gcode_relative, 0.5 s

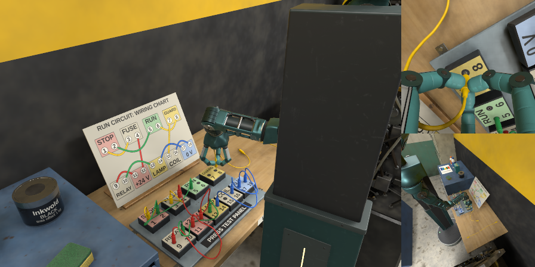R 92 408 72, 0 0 -100, -93 -36 0, 7, tips 0 -13 137, 7 4 134, -12 7 137. Base. Camera -763 -89 757, 73 48 -48, 53 -85 -4

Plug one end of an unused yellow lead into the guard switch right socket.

G91 G1 X-1.2 Y1.3 Z-9.5 A0.0 B0.0 C0.0 S0.0
